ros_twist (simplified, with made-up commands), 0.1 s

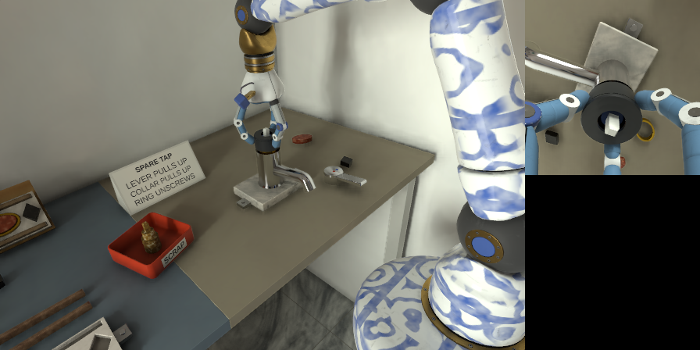R 521 22 142, 1 0 -100, 100 -10 1, 51, tips 0 -34 146, 28 17 146, -30 17 146. Base. Camera -7 458 473, 67 -52 -53, -66 -75 -9

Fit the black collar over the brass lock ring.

twist: {linear: {x: 0.000, y: 0.000, z: -0.059}, angular: {x: 0.00, y: 0.00, z: 0.00}}
gripper: {position: 0.035}
thumb: {thumb_x: 0.000, thumb_y: 0.020, thumb_z: -0.020}
index: {index_x: -0.030, index_y: -0.010, index_z: -0.030}
middle: {middle_x: 0.020, middle_y: -0.020, middle_z: -0.030}
cmd_vel: {linear: {x: 0.000, y: 0.000}, angular: {z: 0.00}}
